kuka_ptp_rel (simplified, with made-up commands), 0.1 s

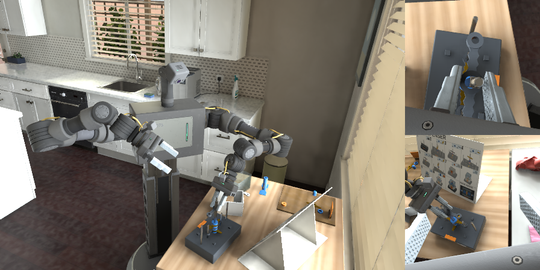R joints 112 49 -75 123 -56 9 -60, 506 -120 490, 41 71 -58, 86 -50 0, 110. L joints 80 38 -78 126 -67 -15 -73, 474 94 201, 24 -50 -83, -91 -42 0, 27. Torso joints 817. Base. Camera 1372 -379 1016, -83 36 -42, 38 92 4

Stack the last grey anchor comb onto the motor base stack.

R: PTP_REL {A1 -0.01, A2 -0.01, A3 0.00, A4 0.05, A5 0.00, A6 -0.04, A7 0.03}
L: PTP_REL {A1 -1.67, A2 0.23, A3 -0.91, A4 -0.64, A5 1.49, A6 -1.46, A7 -2.00}
L: GRIP(19.0)
